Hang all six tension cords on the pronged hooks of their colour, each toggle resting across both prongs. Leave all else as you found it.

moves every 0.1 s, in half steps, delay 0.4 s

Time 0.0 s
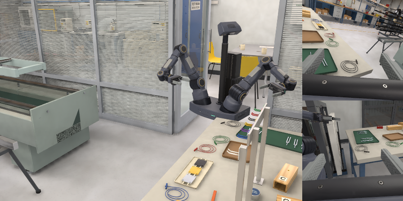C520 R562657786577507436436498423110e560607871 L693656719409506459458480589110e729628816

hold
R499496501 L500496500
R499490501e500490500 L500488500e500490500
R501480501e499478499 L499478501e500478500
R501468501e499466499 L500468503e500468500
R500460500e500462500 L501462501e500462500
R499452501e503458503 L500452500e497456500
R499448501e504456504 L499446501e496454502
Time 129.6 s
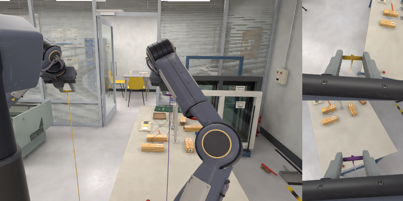C516 R517545441522571567595500468039e536552350 L411545455495571571600500507039e371558378

B506542471
B506546468
B507549466
B508551464
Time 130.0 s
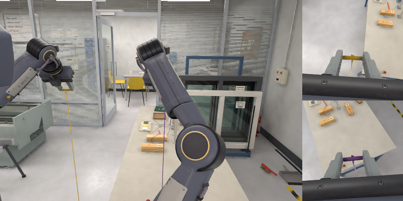C516 R512545440528571565592500461039e522552347 L407545462501571571600500499039e359558389

B508553463
B508556462
B509559459
B509560458
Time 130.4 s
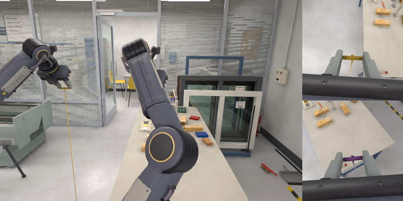C516 R505545439533571562588500453039e509552345 L402545470507571570600500490039e350558400

B510562457
B510564455
B511568452
B510567453
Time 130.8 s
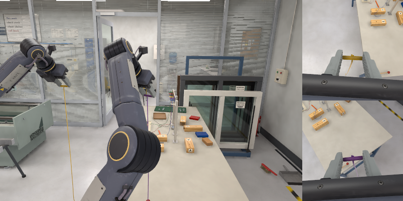C516 R495545438541571558582500442039e489552345 L398545482516571569598500478039e337558418

B511570451
B511571450
B512572450
B512573450
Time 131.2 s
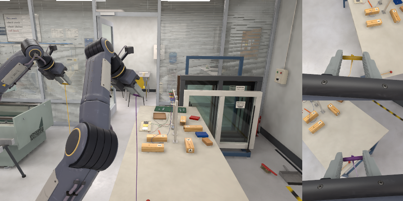C516 R483545439549571550572500430039e459552349 L394545498526571566593500463039e323558447

B512575448
B512573449
B512575448
B512573449
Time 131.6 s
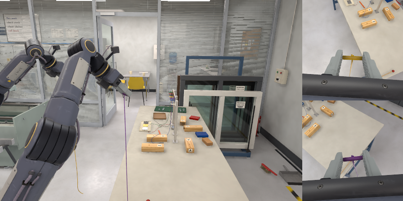C516 R472545442557571542560500420039e434552357 L393545514536571561586500449039e315558475

B512573449
B512574448
B512575447
B512574448
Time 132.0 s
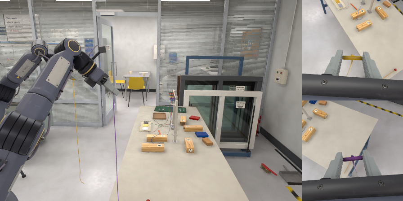C516 R460545448563571533547500412039e410552369 L393545531545571554577500436039e310558504

B512574449
B512571451
B511571450
B511569451
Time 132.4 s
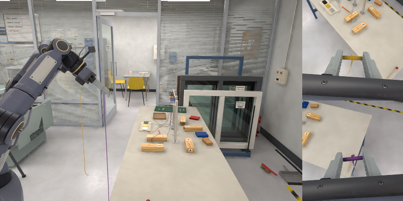C516 R451545453566571524534500406039e393552380 L396545544552571548567500426039e310558526

B511567454
B510565455
B510563455
B510562456
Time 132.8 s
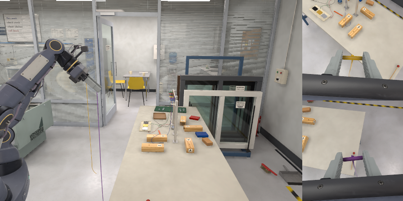C516 R443545461569571513519500402039e373552397 L402545560559571539555500417039e314558555

B509559459
B508558460
B508555462
B508552464
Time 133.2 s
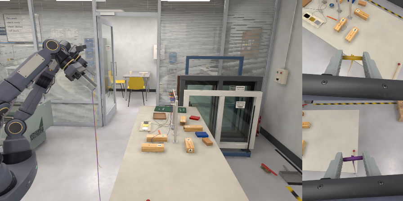C516 R435545468571571504505500400039e358552416 L409545572564571531543500410039e322558580

B508549465
B507546468
B506543470
B505540472
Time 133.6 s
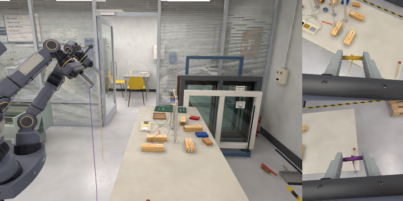C516 R430545476570571495493500400039e347552433 L416545583567571523532500405039e331558601

B505537474
B504533477
B504530479
B504527482
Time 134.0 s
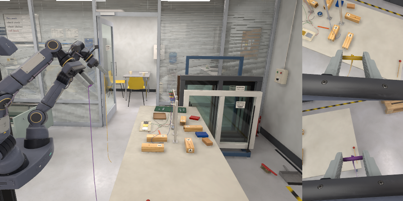C516 R427545483569571488483500402039e338552452 L424545590569571515522500402039e342558620

B503523485
B502519487
B502515489
B502511492
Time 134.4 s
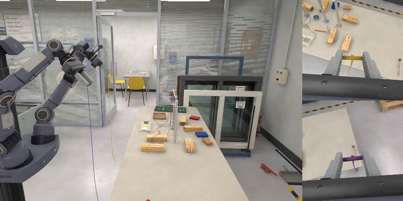C516 R425545488569571483476500403039e334552462 L429545595570571511516500401039e349558630

B501508494
hold
B501502500
B503506500
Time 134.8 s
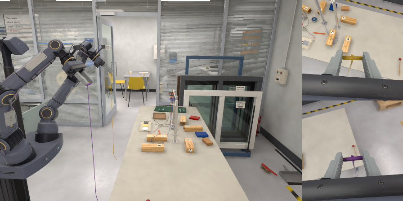C516 R424545491568571481473500404039e333552468 L432545597570571509512500401039e353558635

B505511500
B508517500
B511523500
B514528500
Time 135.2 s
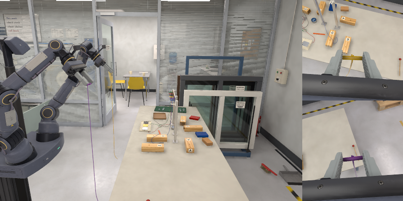C516 R424545491568571481473500404039e333552470 L433545598570570508512500401039e355558636

B516533501
B518538501
B520542500
B523547500
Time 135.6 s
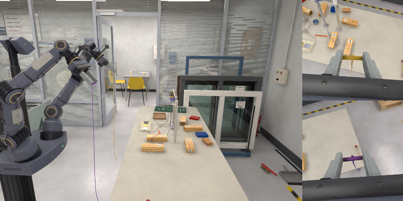C516 R430545501568571481473500404039e339552479 L438545607570571508512500401039e360558645

B524551501
B526555501
B528558500
B530560500
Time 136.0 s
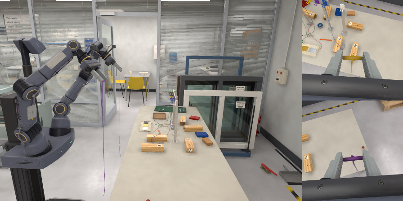C516 R438545516568571481473500404039e346552491 L447545622570571508512500401039e367558658

B530562501
B530563501
B531565500
B531564500
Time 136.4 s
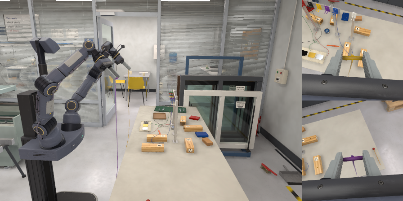C516 R452545539568571481473500404039e359552514 L460545646570571509512500401039e380558681

B532566501
B532566501
B530563500
B530563500
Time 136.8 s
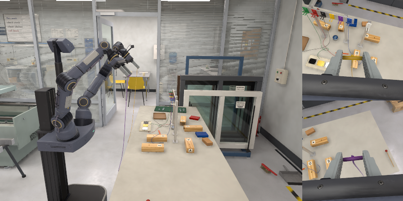C516 R468545567568571481473500404039e374552540 L476545673570571509512500401039e395558707

B529560501
B529560501
B527556500
B525551500
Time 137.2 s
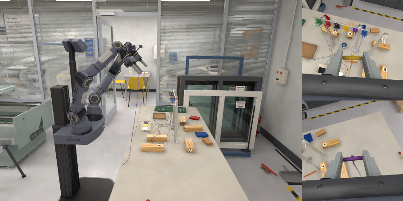C516 R485545598568571481473500404039e394552575 L493545705570571509513500401039e415558741

B523548501
B521545501
B519540500
B517535500
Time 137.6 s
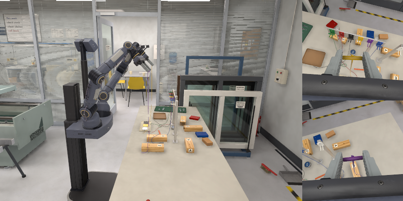C516 R499545622568571481473499404039e408552598 L507545729570571509513499401039e428558765

B515531500
B512525500
B509519500
B506513500
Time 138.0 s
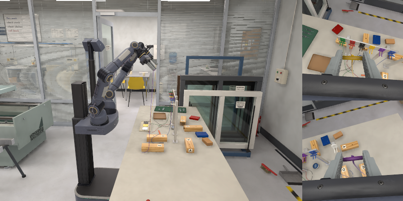C516 R508545638568571481473500404039e416552612 L516545744570571509513500401039e436558779

B504508500
hold
hold
hold
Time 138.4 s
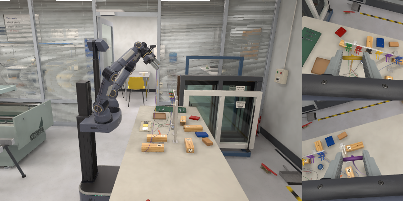C516 R514545647568571481474500404039e422552623 L521545754570571509513500401039e442558790

hold
hold
hold
hold
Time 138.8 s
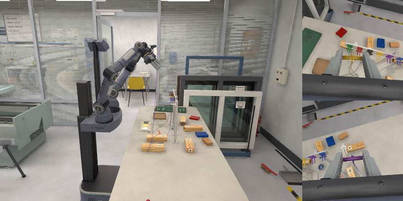C516 R514545648568571481474500404039e423552625 L522545755570571509513500401039e443558792

hold
hold
hold
hold
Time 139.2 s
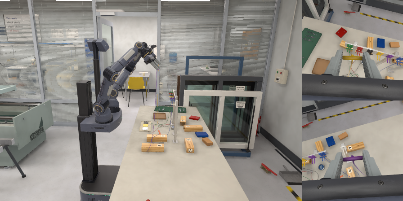C516 R514545648568571481474500404039e423552625 L522545755570571509513500401039e443558792

hold
hold
hold
hold
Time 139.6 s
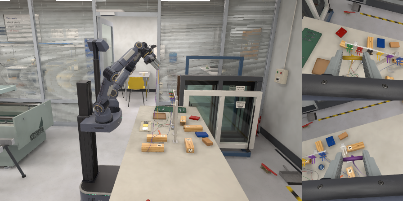C516 R514545648568571481474500404039e423552625 L522545755570571509513500401039e443558792

hold
hold
hold
hold
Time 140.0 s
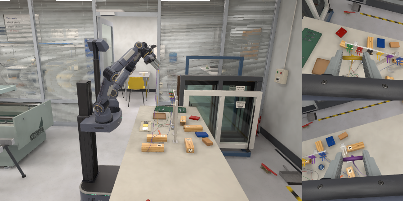C516 R514545648568571481474500404039e423552625 L522545755570571509513500401039e443558792

hold
R504510524499498498500
R512524551499494498500
R520538573499492498500
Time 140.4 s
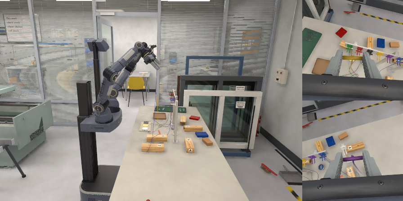C516 R514545648568571481474500404039e423552625 L522545755570571509513500401039e443558792

R523542587501490496500
R525544593501488496500
R525546593501488496500
R526548595501488496500
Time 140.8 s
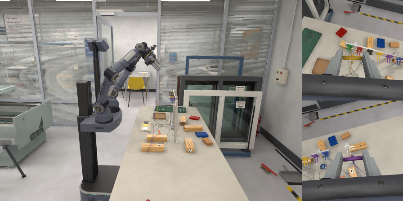C516 R517550658569570483477499403039e426553627 L522545755570571509513500401039e443558792

R525548593501488496500
R524550589499490496500
R523558587499490498500
R522572573499490498500e546526521
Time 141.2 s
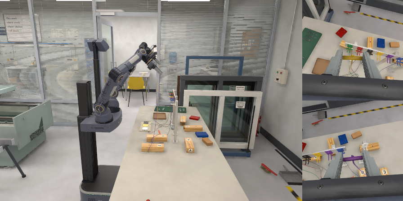C516 R523559676572568488484500401039e432554630 L522545755570571509513500401039e443558792

R520586554502492499500
R516594532
R513602519501498502500
R509604507
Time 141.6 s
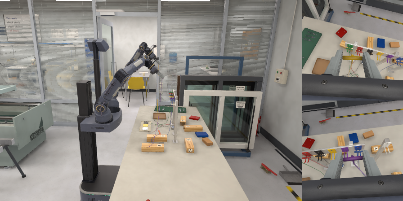C516 R529574697574567494493499400039e445559638 L522545755570571509513500401039e443558792

R506596500501500504500
R503576497e522526490
R503552497
R500526500
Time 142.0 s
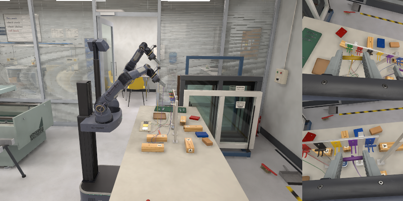C516 R533594702574567496495500400039e449563638 L522545755570571509513500401039e443558792

hold
hold
hold
hold
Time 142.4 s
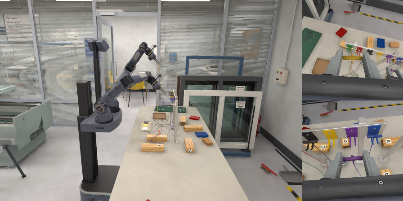C516 R534609702573568496495500400039e453568636 L522545755570571509513500401039e443558792

hold
hold
hold
hold
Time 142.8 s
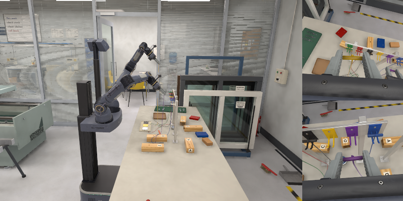C516 R534609702573568496495500400039e453568636 L522545755570571509513500401039e443558792

hold
hold
hold
hold
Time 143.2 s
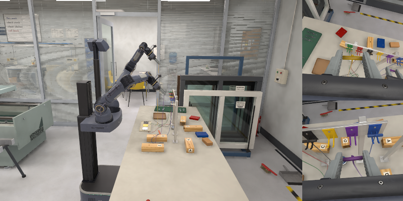C516 R534609702573568496495500400039e453568636 L522545755570571509513500401039e443558792

R514510497
R530520495
R539522496
R539518496
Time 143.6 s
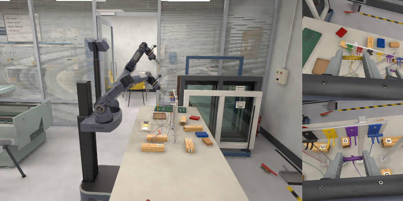C516 R534609702573568496495500400039e453568636 L522545755570571509513500401039e443558792

R537512497
R533506497
R531504497
R526506497
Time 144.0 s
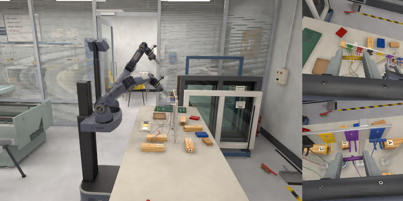C516 R541613702573568496494500400039e456571637 L522545755570571509513500401039e443558792

R515510499
R504510499
R497506499
hold
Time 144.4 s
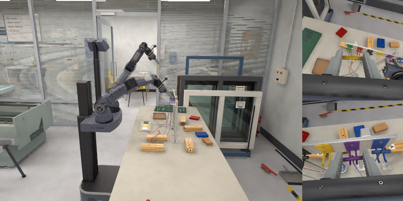C516 R549615701573568496494500400039e461576640 L522545755570571509513500401039e443558792

hold
hold
hold
hold
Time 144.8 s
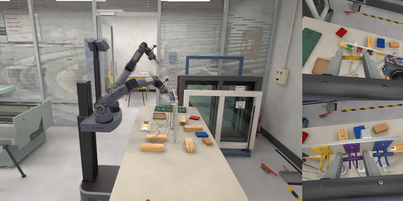C516 R550617701573568496495500400039e461576640 L522545755570571509513500401039e443558792

hold
hold
hold
hold
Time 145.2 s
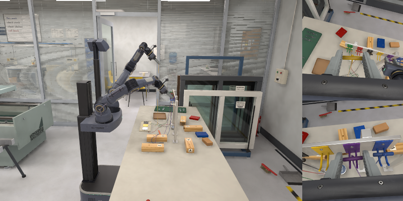C516 R550617701573568496495500400039e461576640 L522545755570571509513500401039e443558792

hold
R497498499498500501510
hold
hold
hold
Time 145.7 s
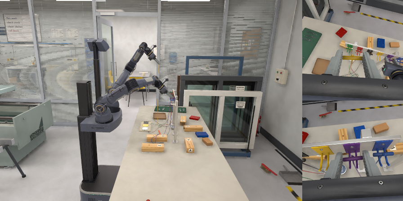C516 R550617701573568496495500400039e461576640 L522545755570571509513500401039e443558792

R496496499 L498500494
R485482501 L502514476499504498500
R470466500 L508528452501506497500
R447454500 L513542431501508496500
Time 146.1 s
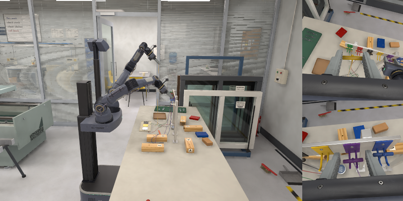C516 R550617701573569496495499400049e461576640 L522545755570571509513500401039e443558792

R427452499 L515552418501512496500
R413456489501498502500e456464467 L517556413501512496500
R413468472 L517556413499512496500
R430494443501496504500 L518566415499512496500
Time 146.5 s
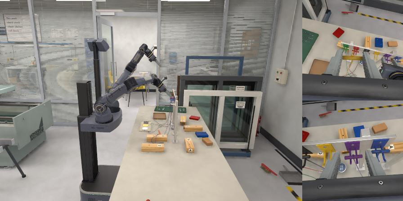C516 R546612702573568496495499400049e459574640 L524550748571570507510500400039e445558792

R449520419499494504500 L517576425501510496500e541532485
R463536405499494504500 L517586441499508498500
R469540405500494506500 L514592457501506502500
R470540407500494506500e435500439 L510596475501504502500
